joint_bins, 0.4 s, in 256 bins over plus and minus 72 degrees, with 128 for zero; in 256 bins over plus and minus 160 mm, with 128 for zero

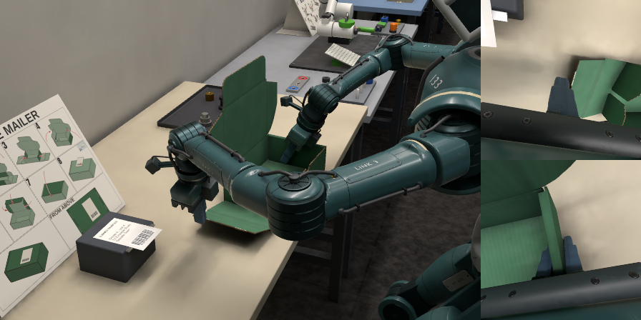R joints 80 38 -98 109 51 -74 78, 500 -131 21, 45 -2 -89, 0 -100 3, 13. L joints 80 57 -82 87 95 -79 28, 515 295 74, 7 -24 -97, -2 -97 24, 0. Torso joints 337. Base. Camera -44 1186 752, 41 -79 -46, -89 -46 -1

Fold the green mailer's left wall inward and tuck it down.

128 128 128 128 128 128 128 29 120 129 128 128 127 139 126 0 128 128 128 128
